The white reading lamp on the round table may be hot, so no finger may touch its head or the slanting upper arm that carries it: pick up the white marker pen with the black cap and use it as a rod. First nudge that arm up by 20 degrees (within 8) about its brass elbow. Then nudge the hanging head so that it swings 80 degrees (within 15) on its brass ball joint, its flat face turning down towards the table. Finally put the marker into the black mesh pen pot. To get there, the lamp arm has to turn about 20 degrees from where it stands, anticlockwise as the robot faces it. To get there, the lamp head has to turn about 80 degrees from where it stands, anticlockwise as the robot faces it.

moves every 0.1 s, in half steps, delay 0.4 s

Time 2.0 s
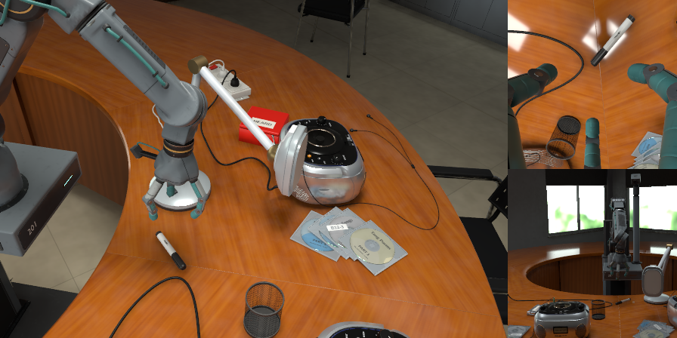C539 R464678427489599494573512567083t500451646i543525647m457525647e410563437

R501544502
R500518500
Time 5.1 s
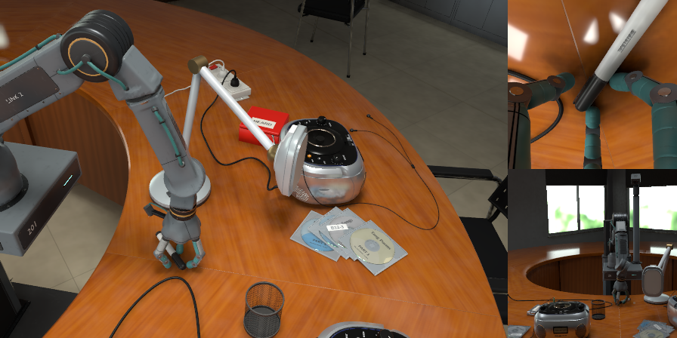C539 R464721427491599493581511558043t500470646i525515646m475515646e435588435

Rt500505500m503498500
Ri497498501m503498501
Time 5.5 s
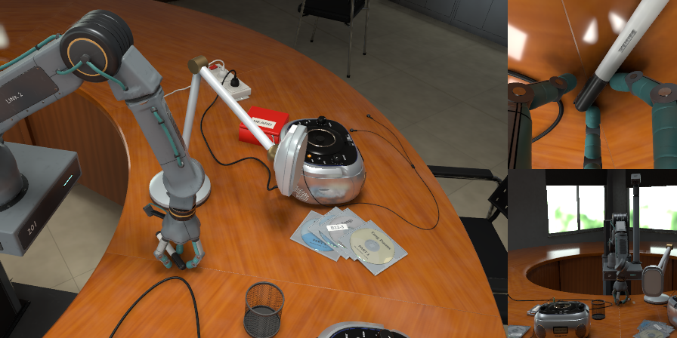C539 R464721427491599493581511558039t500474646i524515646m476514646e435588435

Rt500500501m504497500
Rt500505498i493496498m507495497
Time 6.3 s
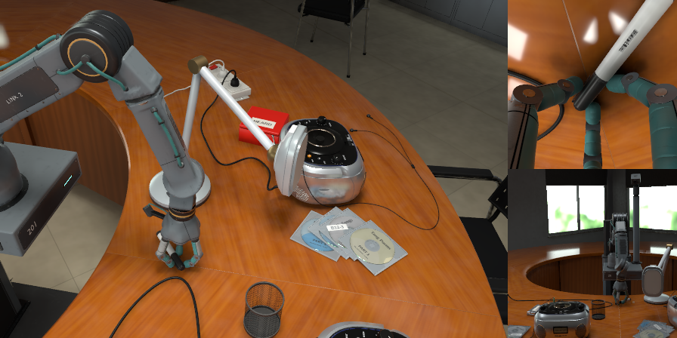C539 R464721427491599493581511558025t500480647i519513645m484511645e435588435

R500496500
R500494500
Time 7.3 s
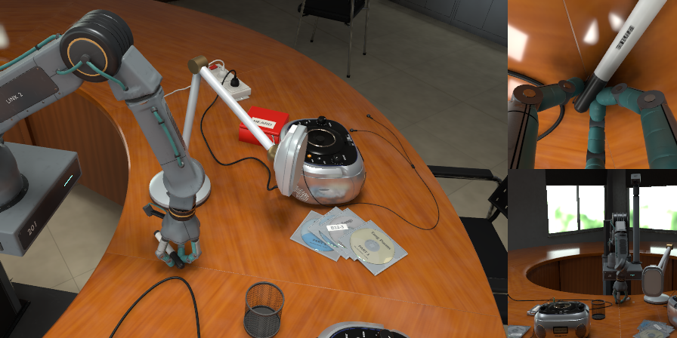C539 R464720427491599493581512558012t500481646i505510640m495510641e434587435

R524474532538538500500
R525486536544544500500
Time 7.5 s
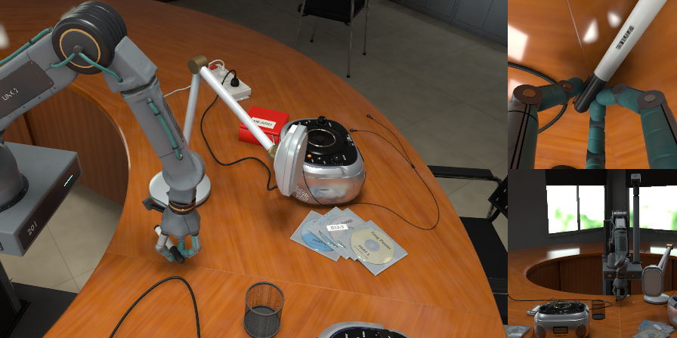C539 R464714428491599494581511557012t500481646i505510640m495510641e431583436

R526494540547548501500
R529498541549548500500
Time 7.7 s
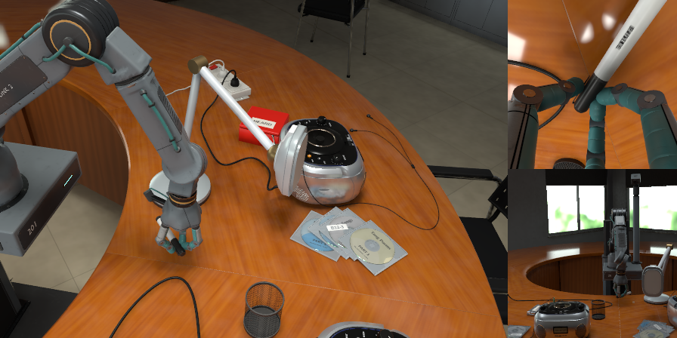C539 R465709429491600499584509554012t500481646i505510640m495510641e429580435

R529498543551550500500
R532498544551550500500
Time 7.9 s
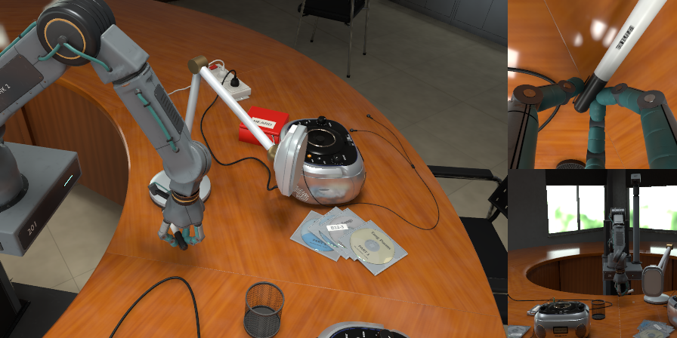C539 R467706432491599508589504546012t500481646i505510640m495510641e428580433

R533498546551550500500
R536494549551550500500
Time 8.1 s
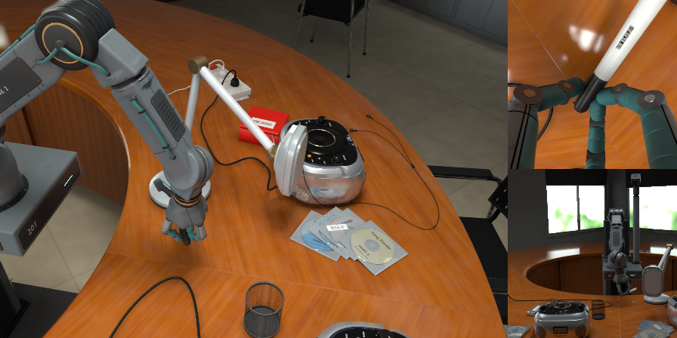C539 R469706435493597521594500535012t500481646i505510640m495510641e428581430

R536492551551550500500
R537488553552550499500
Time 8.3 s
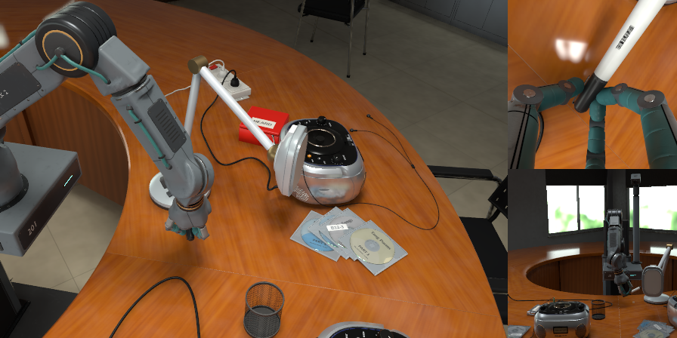C539 R472706439496594534597496522012t500481646i505510640m495510641e429583427

R535484554551550500500
R534482552550550498500
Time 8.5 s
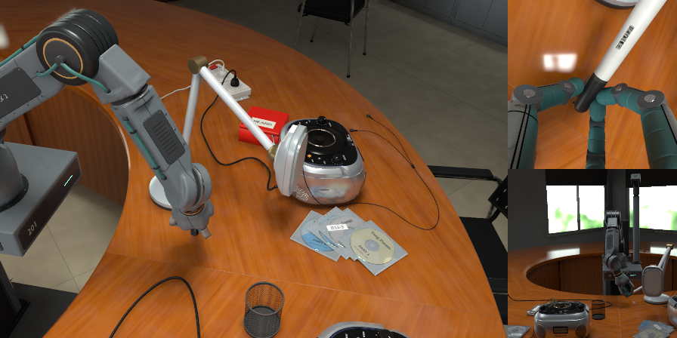C539 R474705443501588547600494508012t500481646i505510640m495510641e430585425

R531482549547550497500
R529484547547552497500
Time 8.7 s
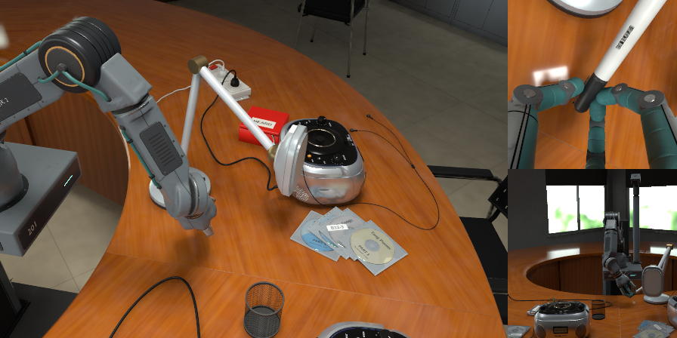C539 R478705447508582557600494494012t500481646i505510640m495510641e432587423

R527484543547554497500
R524486540547554495500
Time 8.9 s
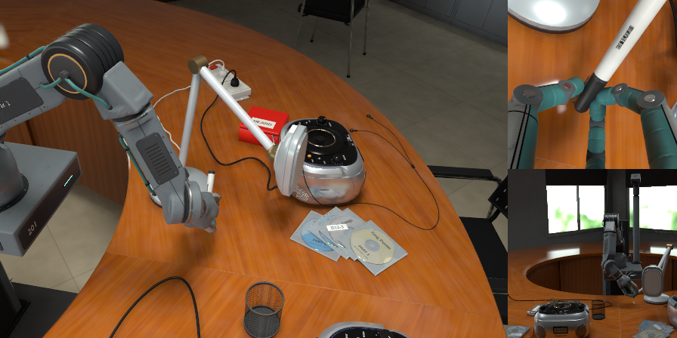C539 R481704452517573566598496480012t500481646i505510640m495510641e433589421

R524488538545556495500
R524488538542556494500
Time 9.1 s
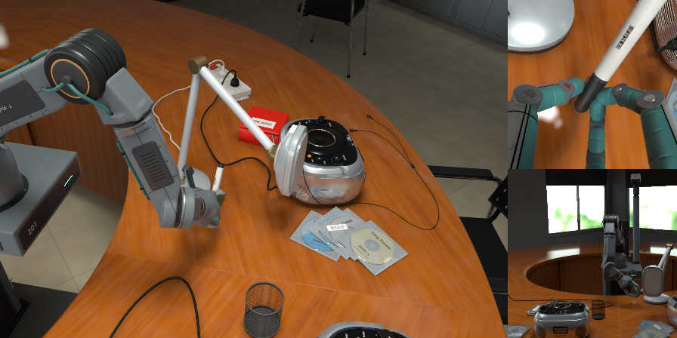C539 R484702456526564572594499467012t500481646i505510640m495510641e434591421

R524490540540556495500
R527490543539554495500
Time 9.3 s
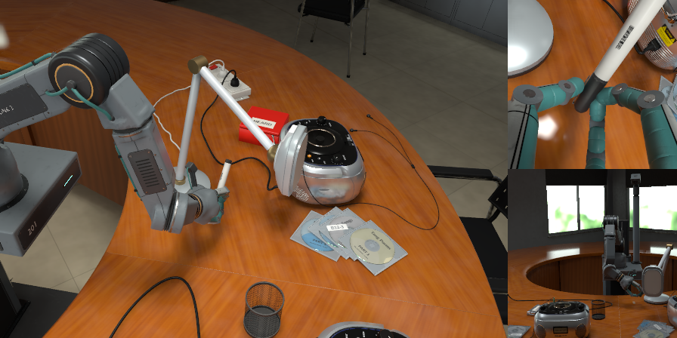C539 R487700460537554575589503454012t500481646i505510640m495510641e435593421

R531490547535550497500
R534490550530542496500
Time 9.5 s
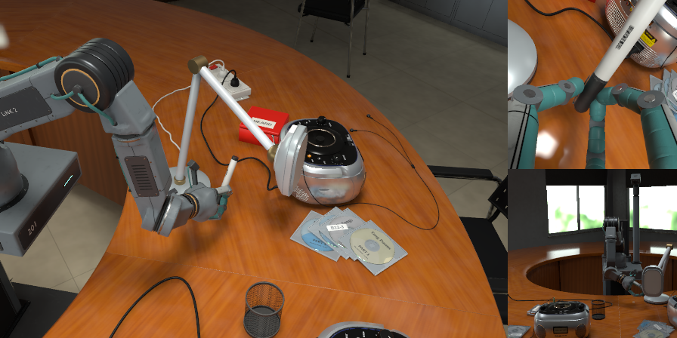C539 R489699463549545575581509442012t500481646i505510640m495510641e437595422

R534490550522530497500
R531490549514520497500
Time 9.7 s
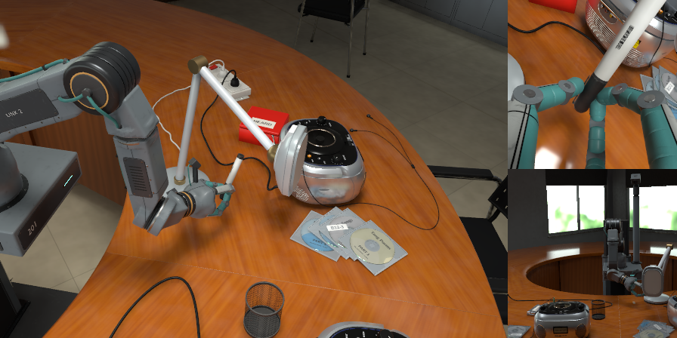C539 R492698466560536571572515432012t500481646i505510640m495510641e439598425

R522492535508512497500
hold
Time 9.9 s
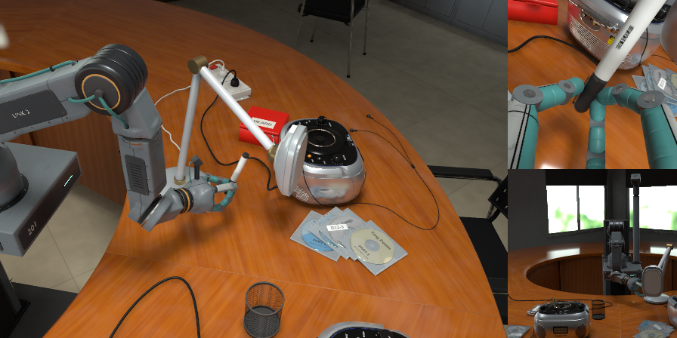C539 R494697469570528565562521424012t500481646i505510640m495510641e441601430

hold
hold
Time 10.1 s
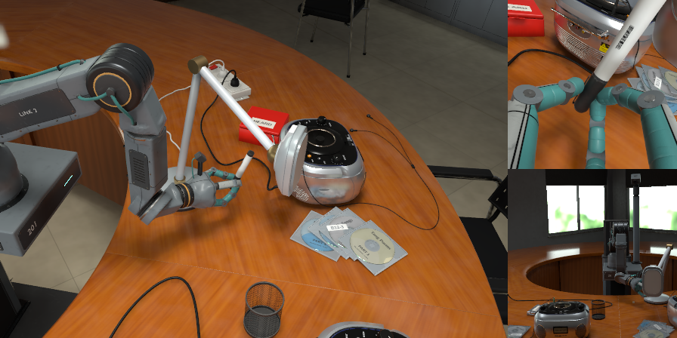C539 R497696473577523560554526420012t500481646i505510640m495510641e443603436

hold
R502486499
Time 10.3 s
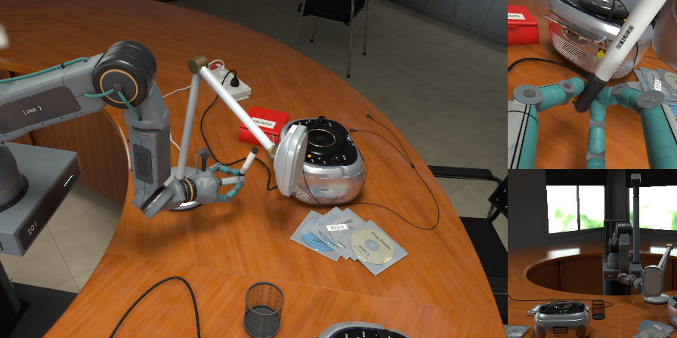C539 R500696477579522557551528419012t500481646i505510640m495510641e444604441

R504476499503500501500
R506466498
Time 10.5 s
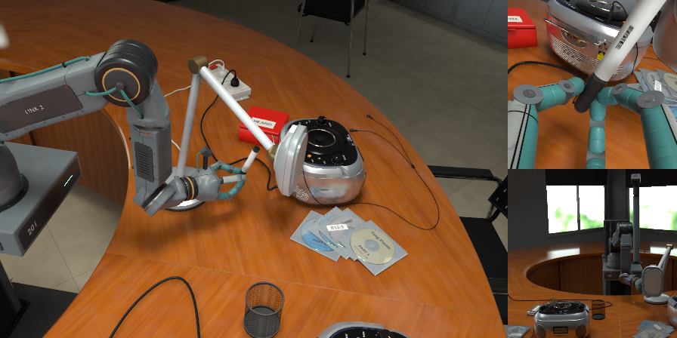C539 R500695477580521556550528418012t500481646i505510640m495510641e444604442

R507466496
R511464494501500502500
R514462491
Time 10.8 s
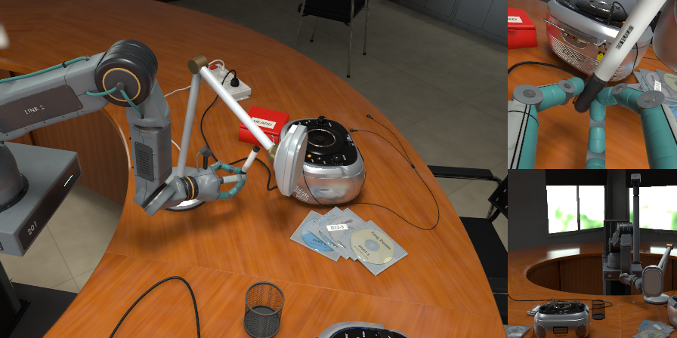C539 R501695478580521556550528418012t500481646i505510640m495510641e444604442

R515458489
R520450483
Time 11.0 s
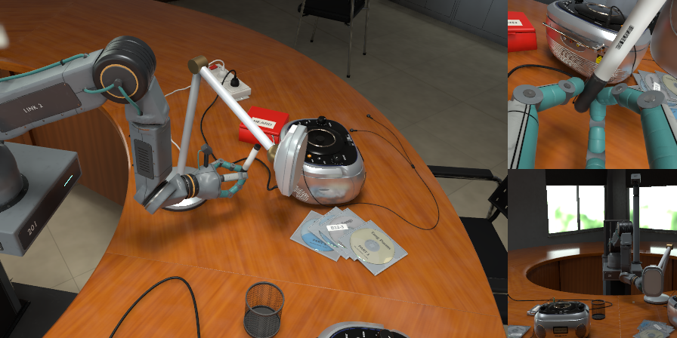C539 R501693478580521556550529418012t500481646i505510640m495510641e443602442

R520444483
R520442483
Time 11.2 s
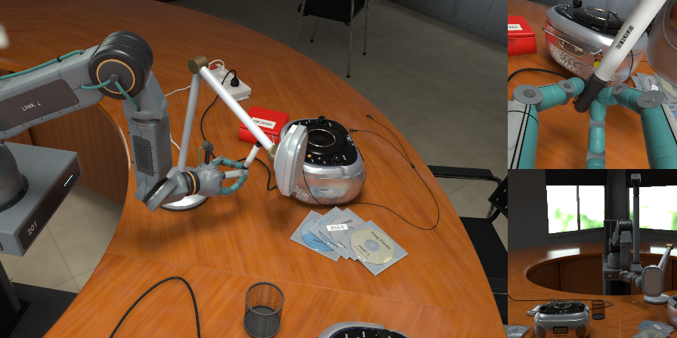C539 R502690477580521556550530419012t500481646i505510640m495510641e442599442

R518442485
R518440483
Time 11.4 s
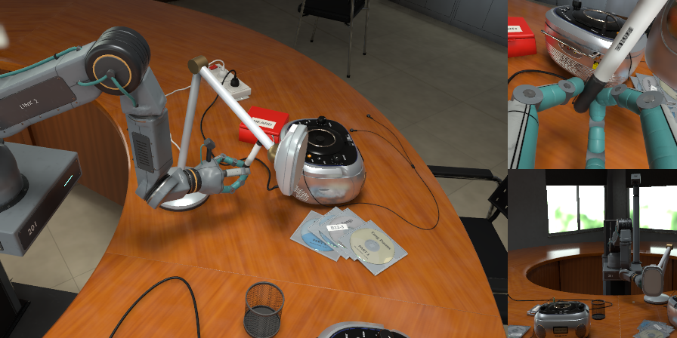C539 R503688477579522557550530419012t500481646i504510640m494510641e440597441

R516440486
R514438487
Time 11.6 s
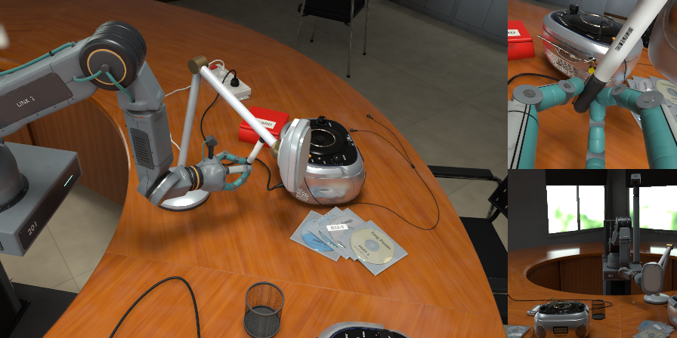C539 R504685476579522557550530419012t500481646i504510640m494510641e439594440

R513434487
R511438488
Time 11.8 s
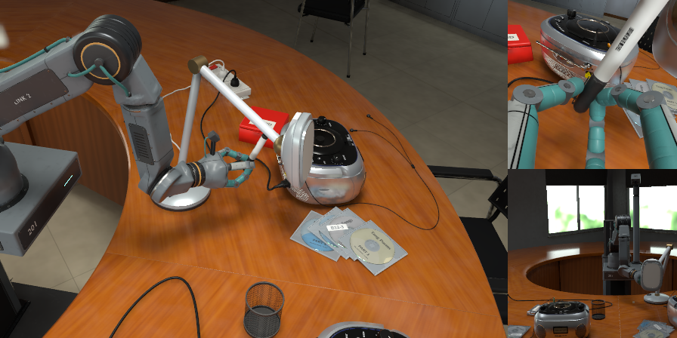C539 R505681475579522557550530419012t500481646i504510640m494510641e437591440

R508452491
R504468494
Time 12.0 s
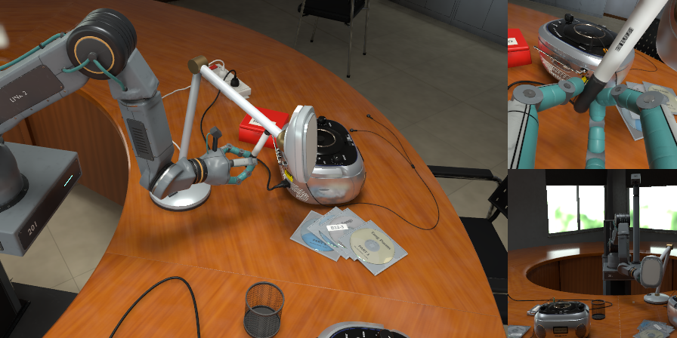C539 R506678474579522557550530419012t500481646i504510640m494510641e435588439

hold
hold
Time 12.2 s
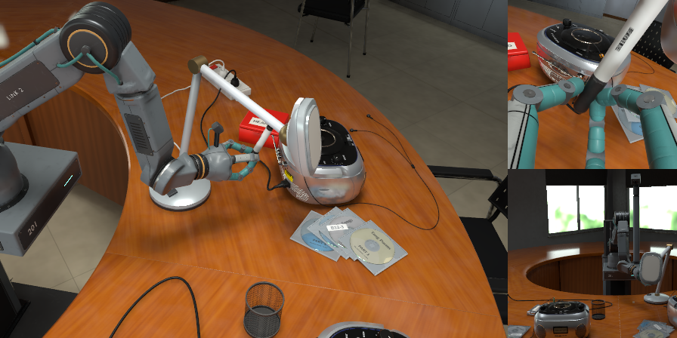C539 R507674473579522557550530419012t500481646i504510640m494510641e433585439

hold
hold
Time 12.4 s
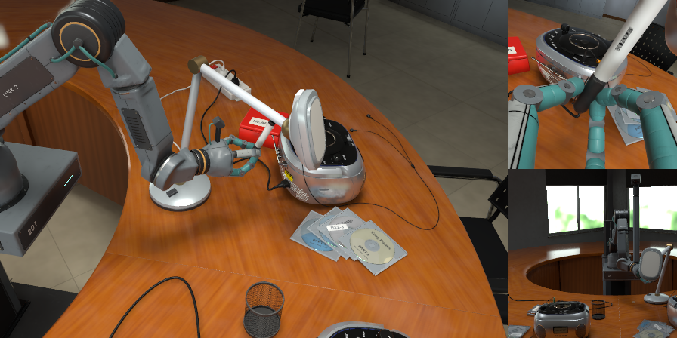C539 R508670472579522557550530419012t500481646i504510640m494510641e431582438

R500500487500498494500
R499510473501496489500
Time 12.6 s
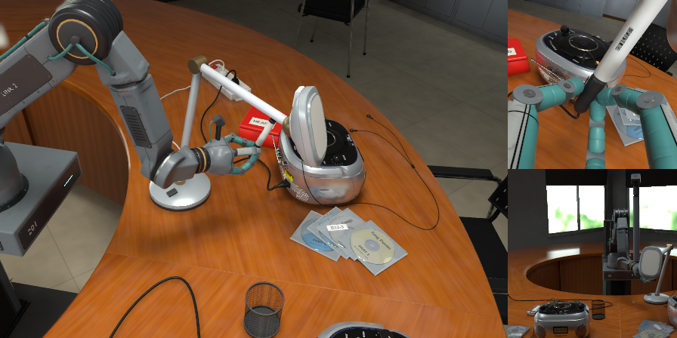C539 R508669472579522557550530419012t500481646i504510640m494510641e430581438

R508512442499492479500
R518506411497490472500
R535494387495486466500
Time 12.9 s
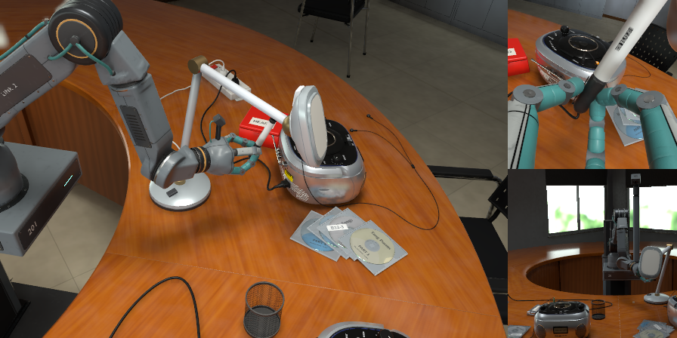C539 R508669472579522557550530419012t500481646i504510640m494510641e430581438

R550488373492486465500
R566482370489484468500
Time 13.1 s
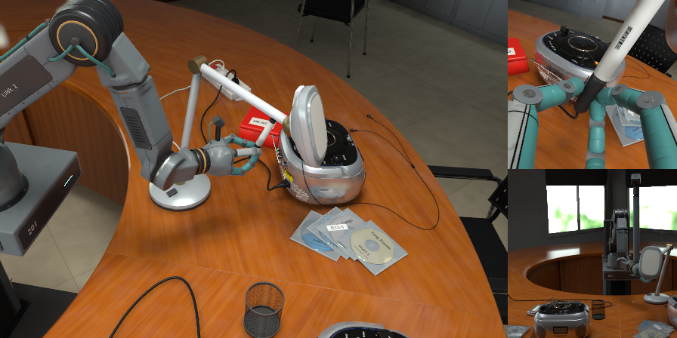C539 R508669471579521557551529419012t500481646i505510640m494510641e431582437

R578478374486486471500
R593476382482486477500
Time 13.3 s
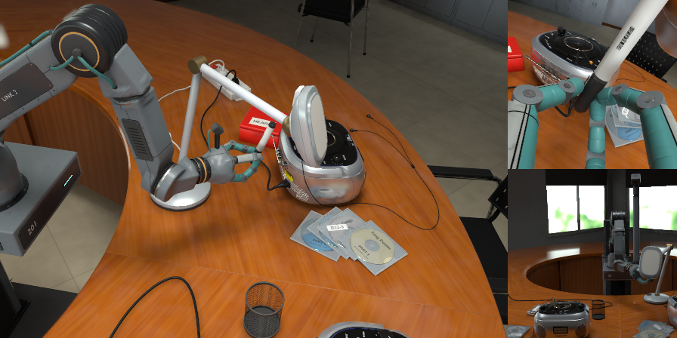C539 R509670465579516559555525420012t500481646i505510640m494510641e433586432

R604476395478486480500
R609478416471486482500
